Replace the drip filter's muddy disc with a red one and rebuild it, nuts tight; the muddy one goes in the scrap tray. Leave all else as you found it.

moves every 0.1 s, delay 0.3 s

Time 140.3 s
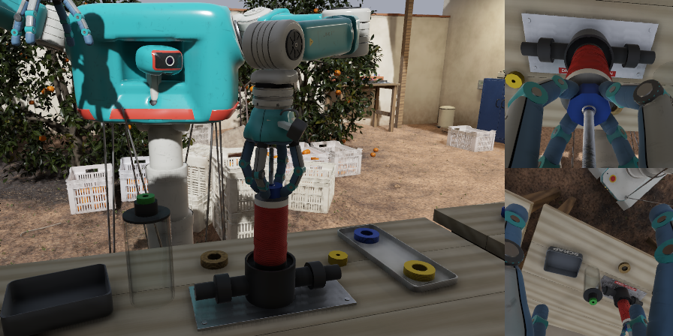C515 R404489456500600501600500494126t500427623i572500623m500572623r428500623e334453469 L509547400500600500457500410029t500521622i521500622m500479623r478500622e546485461

L500497501500485500500t500502500i502500500m500498500r498500500e500496500
L499497501500468500500t500503499i503500499m500497499r497500499
L499498501500452499500t500503500i503500500r497500500
L500500502501444499500t500502500i503500500m500498499
L500500502501442499500i502500500
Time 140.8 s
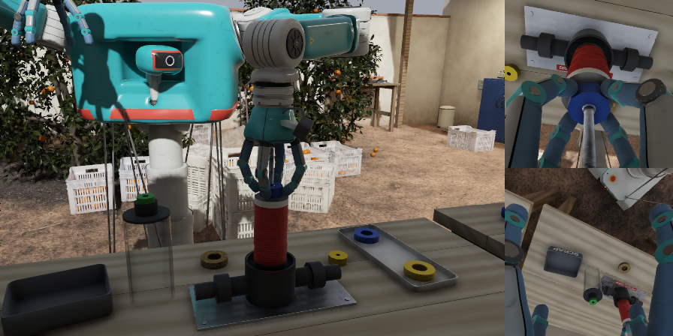C515 R404489456500600501600500494126t500427623i572500623m500572623r428500623e334453469 L509547400500600500466500406034t500524623i523500623m500476624r476500623e547485461

L500499501500443499500t500501500i502500500m500498500r499500500e500498500
L500499501500442499500i502500500m500498500r498500500
L500498501500442500500t500502500
L500498501500443500500t500502501m500498501
L501498501500443499500
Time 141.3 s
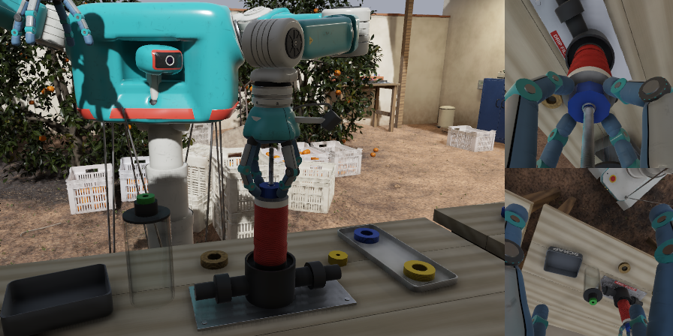C515 R404489456500600501600500494126t500427623i572500623m500572623r428500623e334453469 L508546400500600500557500418040t500527622i527500623m500473622r474500623e546485461

L500499501501442499500i501500500e498498498
L500499501501443500500
L500498501500443499500
L500498501500442499500
L500498501500442500500
